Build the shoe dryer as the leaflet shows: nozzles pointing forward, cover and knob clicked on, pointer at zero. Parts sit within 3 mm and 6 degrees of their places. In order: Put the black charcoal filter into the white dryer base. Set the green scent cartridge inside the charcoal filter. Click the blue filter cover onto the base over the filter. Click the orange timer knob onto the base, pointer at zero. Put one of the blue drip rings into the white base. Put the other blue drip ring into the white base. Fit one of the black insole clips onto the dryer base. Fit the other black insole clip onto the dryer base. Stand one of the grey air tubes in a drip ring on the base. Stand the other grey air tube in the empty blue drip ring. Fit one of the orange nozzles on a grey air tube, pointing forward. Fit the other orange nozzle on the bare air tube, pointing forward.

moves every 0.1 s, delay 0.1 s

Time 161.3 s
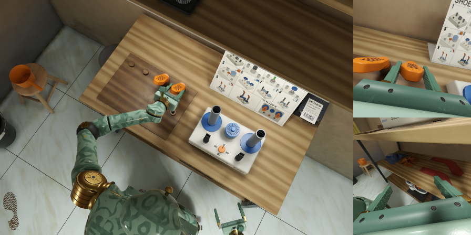C572 R564894257480537591597494524110e539827166 L503840394548547574584500446054e408806330

L508473492
L516470487
L526466482
L532465479499499500500
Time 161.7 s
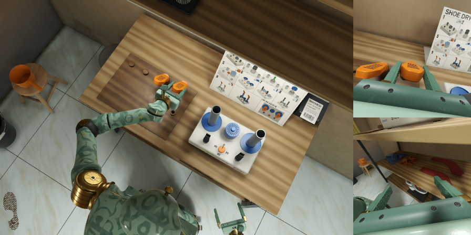C572 R564894257480537591597494524110e539827166 L506829391548547574584500445054e409803332

L535464477
L536464477
L536465477500499501500
L537465477499499501500
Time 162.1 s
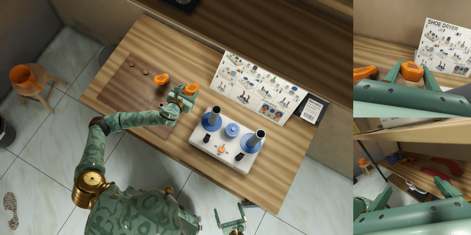C572 R564894257480537591597494524110e539827166 L521814381547547574584500446054e423803335

L537466476
L537468474
L537470471500499500500
L537471470499499500500
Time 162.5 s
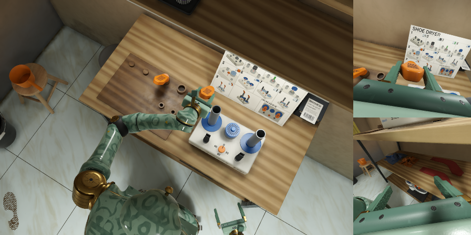C572 R564894257480537591597494524110e539827166 L536799371546549574585501447054e444800334

L537473469
L537476467499500501500
L537478465
L537480464500499500500
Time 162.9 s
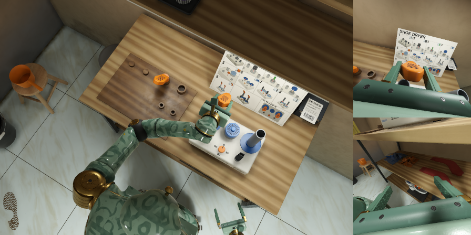C572 R564894257480537591597494524110e539827166 L554787355545551574585501448054e470794326

L537483463500499500500
L537485462
L537487460499500500500
L536490459e530469477
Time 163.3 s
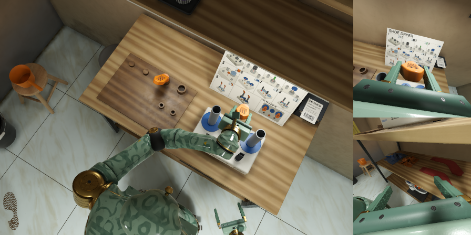C572 R564894257480537591597494524110e539827166 L568780341543551574586501449054e483788317

L533494461e524460485
L530498466500501500500e517443494
L521503475e509436500
L509504488e501435502
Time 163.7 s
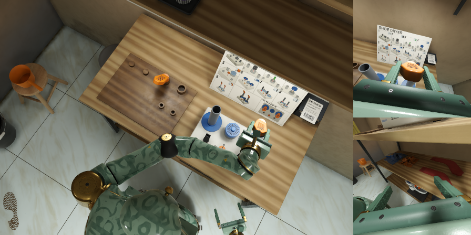C572 R564894257480537591597494524110e539827166 L583778324543551574586502449054e494771309

L501504498498500500500e499458501
L498501503
L499501502498499500500
hold
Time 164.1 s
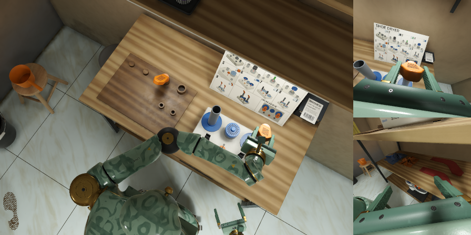C572 R564894257480537591597494524110e539827166 L585779321543551574586502449054e494753309

L499500500500500500500
L499499500
hold
L499501499
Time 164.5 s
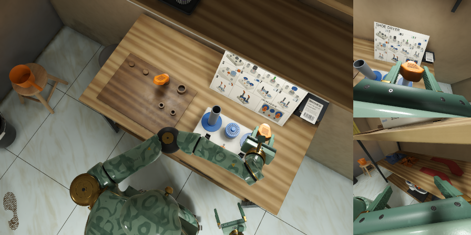C572 R564894257480537591597494524110e539827166 L585780322543552574586501449054e494753309

L499503498
L499503499
L500501500500500501500
L500500500
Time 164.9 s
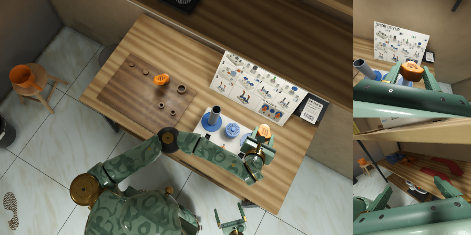C572 R564894257480537591597494524110e539827166 L585781321543552574586501449054e494754309

hold
hold
hold
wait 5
L499501499
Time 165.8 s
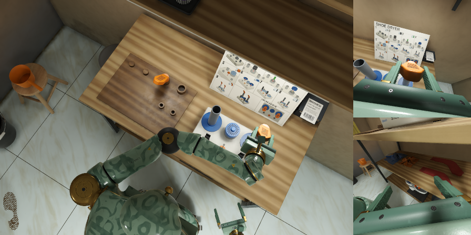C572 R564894257480537591597494524110e539827166 L585781321542552574586502449054e494754309

L499502499
L499504499
L499505499
L500505499
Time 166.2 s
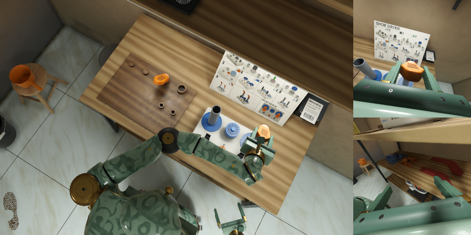C572 R564894257480537591597494524110e539827166 L585782321542552574586502449054e494754309

L500505500e499507501
L500505500e501508500
L500499500e500499500
hold
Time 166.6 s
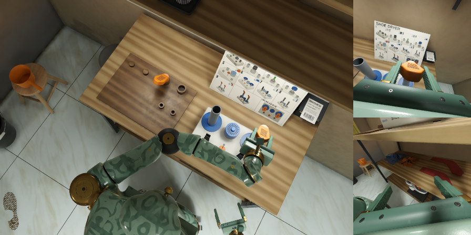C572 R564894257480537591597494524110e539827166 L585783321542551575586502450054e494757309

hold
hold
hold
hold
L499500498
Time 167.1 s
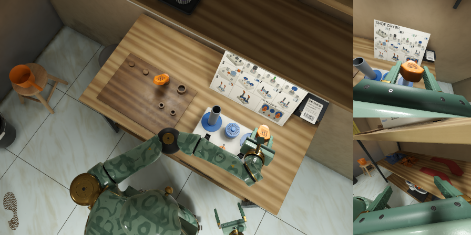C572 R564894257480537591597494524110e539827166 L585783321542552574586502449054e494756309

L499500497
L499500498
hold
hold
L499495500
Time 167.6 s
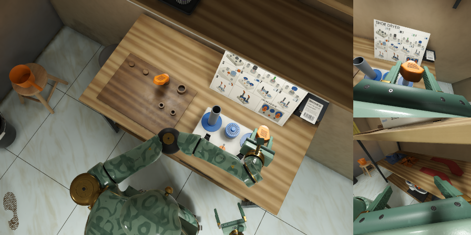C572 R564894257480537591597494524110e539827166 L585783320542552574586502449054e494756309

L499490499
L500492499
hold
hold
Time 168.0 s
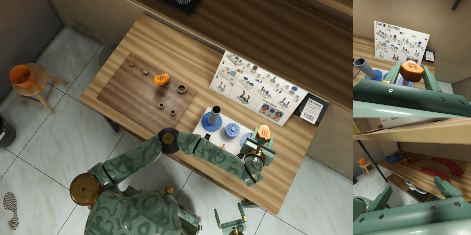C572 R564894257480537591597494524110e539827166 L585781320542552574586502449054e494755309

hold
hold
L499500500
L499501501
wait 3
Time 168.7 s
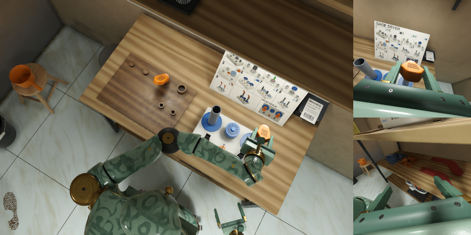C572 R564894257480537591597494524110e539827166 L584781320542552574586502449054e494755309

L499499501 B500500499
L496499504500499500500 B500500496
L493500507500498500500 B500500491
L490500510500497500500 B500500486
L488499513500496500500 B500500483
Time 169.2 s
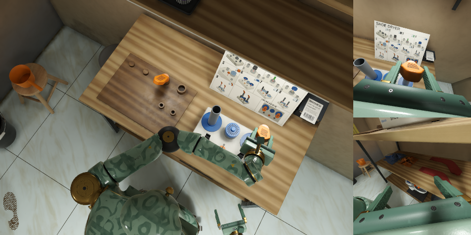C572 R565894255482537591598494521110e537827164 L584781321542552574586502449054e495755311

L487499514500496500500 B500500481
L486500515500496500500 B500500480
L487500514500496500500 B500500481
L489499512500497500500 B500500484
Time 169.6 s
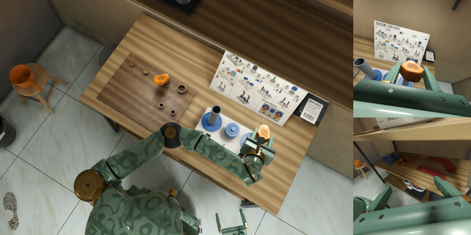C572 R566894250487537592599494516110e535827162 L584781321542552574586502449054e496755314

L491499510500497500500 B500500486
L493499507 B500500490
hold
hold
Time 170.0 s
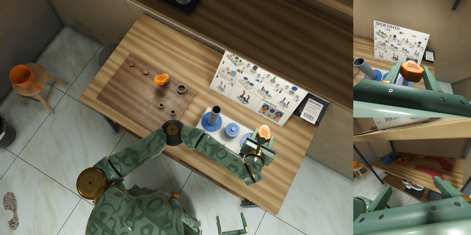C572 R567894247490537592599494513110e532827159 L585781320543552574586502449054e498755316

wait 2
L500501499
L501503499499500501500
L502505499
L501505499
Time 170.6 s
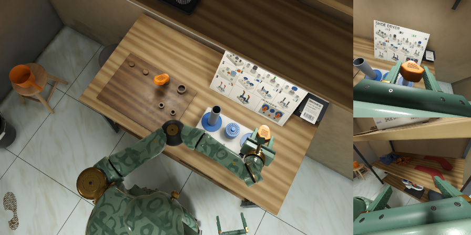C572 R567894247490537592599494513110e532827159 L585782320542553573586502449054e498756316

L500505500
L499505500
L499505500
L500505500
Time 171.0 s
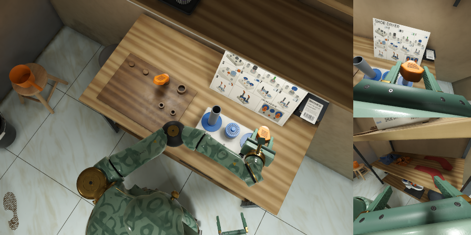C572 R567894247490537592599494513110e532827159 L585784320542554573586502449054e498757316

L500505500
L500504500
L500504500
L500505500
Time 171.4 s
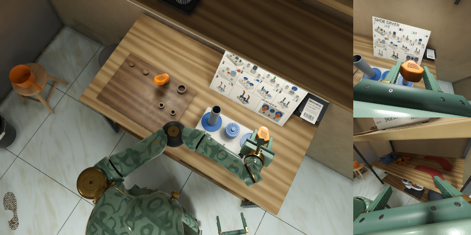C572 R567894247490537592599494513110e532827159 L585786320542554573586502449054e498758316

L500505501
L500505501
L500505501
L500505501
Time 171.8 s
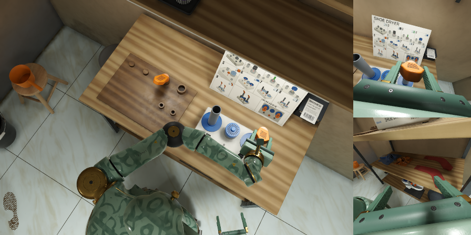C572 R567894247490537592599494513110e532827159 L585789321542554573586502449054e498759316

L500505500
L499505500
L500499500
hold
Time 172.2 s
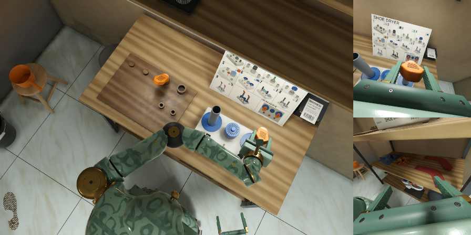C572 R567894247490537592599494513110e532827159 L585790320542553573586502449054e498760316

hold
hold
hold
L499500500
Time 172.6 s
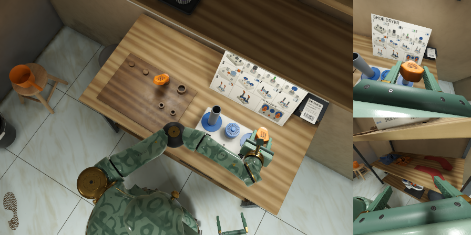C572 R567894247490537592599494513110e532827159 L586790321542554573586502449054e498760316

hold
L499500499
L499500498
L499500498
hold
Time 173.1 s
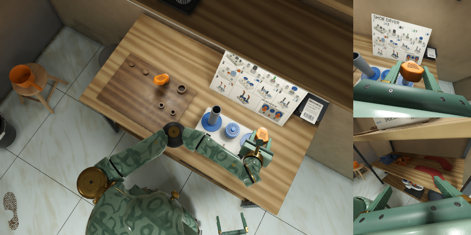C572 R567894247490537592599494513110e532827159 L585790320542554573586502449054e498760316

hold
L500500500500500500517
hold
hold
hold
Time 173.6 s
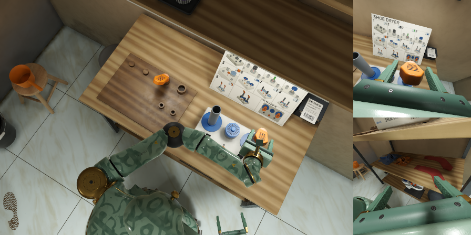C572 R567894247490537592599494513110e532827159 L585791320542554573586502449071e498760316

L499499499
L496493494
L493485488
L490478484
L488472484
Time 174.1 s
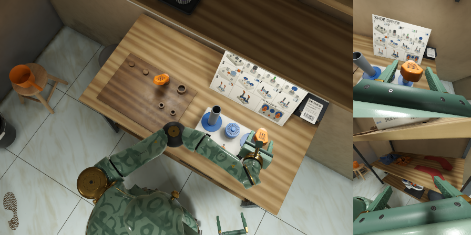C572 R567894247490537592599494513110e532827159 L584788318542554573586502449071e498759316

L484467496
L481464511500500500500
L474473526
L467487534500500500500
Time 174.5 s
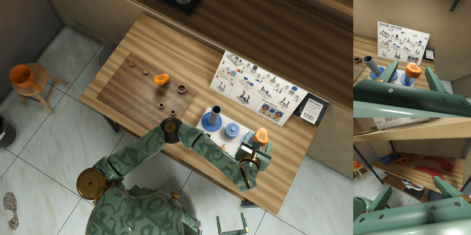C572 R567894247490537592599494513110e532827159 L578775316543553573586502449071e495752319

L463501536
L461510535500500500503
L460516532
L459520531
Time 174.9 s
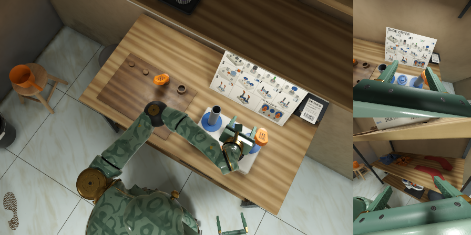C572 R567894247490537592599494513110e532827159 L561774332544553573585501448074e477754338

L460522529500500500500
L460523527
L460524526
L459525526500500501503
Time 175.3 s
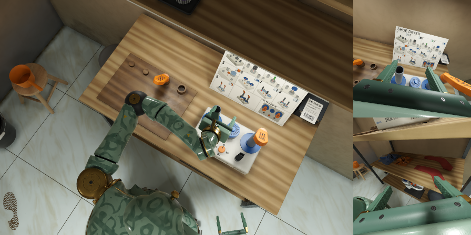C572 R567894247490537592599494513110e532827159 L546782343544553572585501447074e463759346

L460525526501500500500
L461525526
L462526525500500500500
L462526524
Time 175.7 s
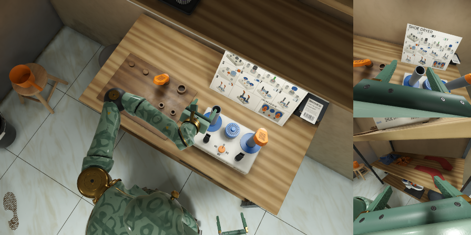C572 R567894247490537592599494513110e532827159 L530792354545552573585501447077e442766351

L462526525
L462526525500500500503
L462526525500501500500
L463526526501501499500
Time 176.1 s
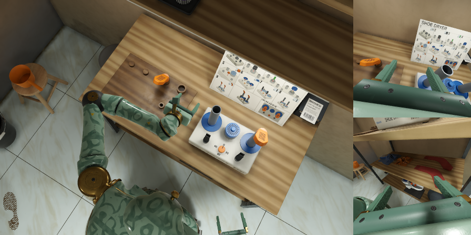C572 R567894247490537592599494513110e532827159 L513804365545552572585501447080e420771350

L463527527
L464527528
L465526528
L466526529
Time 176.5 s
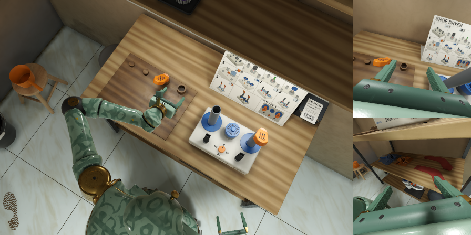C572 R567894247490537592599494513110e532827159 L498816377546551572584500446080e401773345

L467526530
L468526531
L473525530500501500500
L479522527
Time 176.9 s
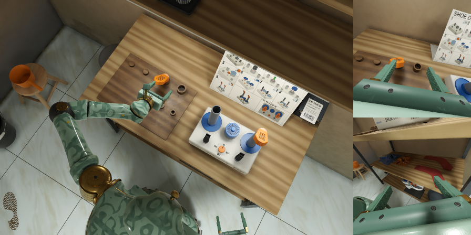C572 R567894247490537592599494513110e532827159 L484827391546551572584500446080e391773339

L487517521
L493512515
L498506508
L499502503
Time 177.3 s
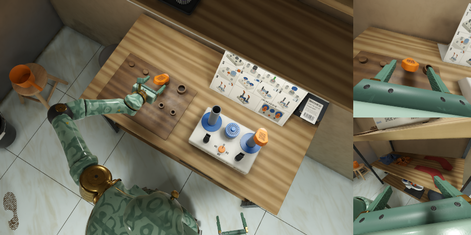C572 R567894247490537592599494513110e532827159 L478835400547551572584500445080e391774339

hold
L500500500
hold
hold
L503505504501500499500e506500504
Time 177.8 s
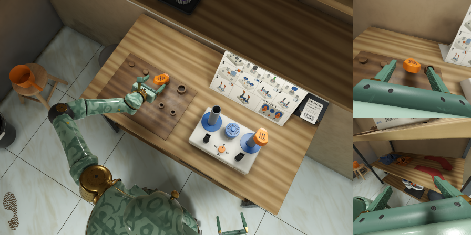C572 R567894247490537592599494513110e532827159 L478836401547551572584500445080e391774339

L507510508e511504506
L508512511
L507512511
L506510510
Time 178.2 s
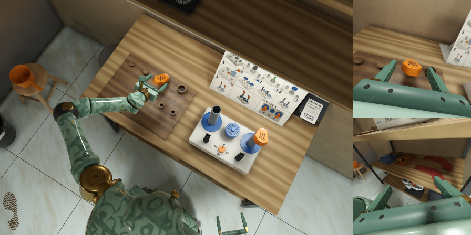C572 R567894247490537592599494513110e532827159 L480840405547550572584500445080e395776341

L505508507
L503505504
L501502502500500500460
L500501501500500500460
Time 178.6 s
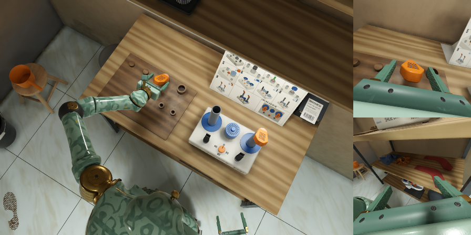C572 R567894247490537592599494513110e532827159 L483843407547550572584500445076e399778342

L500500500500500500460
L500500500500500500490
L500500500500500500490
L500500500500500500490
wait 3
L500492499
L500483499
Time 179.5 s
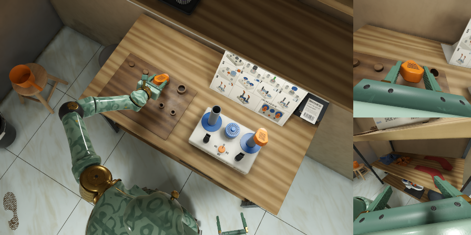C572 R567894247490537592599494513110e532827159 L482843407547550572584500445054e399778342

L500477499
L501476497
L507474491
L515472484
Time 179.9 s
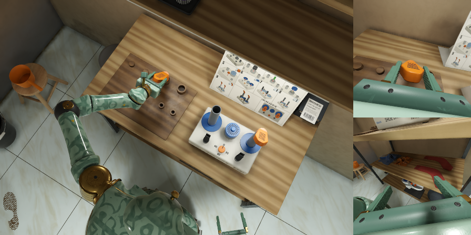C572 R567894247490537592599494513110e532827159 L483834406547550572584500446054e396774342

L524468476499500500500
L528466472
L530463471
L529461472499499500500
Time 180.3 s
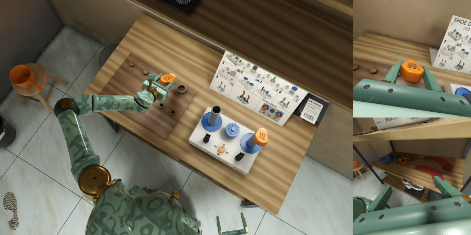C572 R567894247490537592599494513110e532827159 L493820396547551572584500445054e397771343

L527459474499499501500e519486510
L526457475499500501500
L526458475
L527459473499499500500
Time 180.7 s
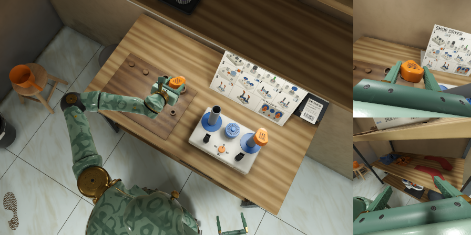C572 R567894247490537592599494513110e532827159 L504803385546553572584500446054e405766347

L530463471499499500500
L533468468499499501500
L535473467e544481508
L535477465499499500500
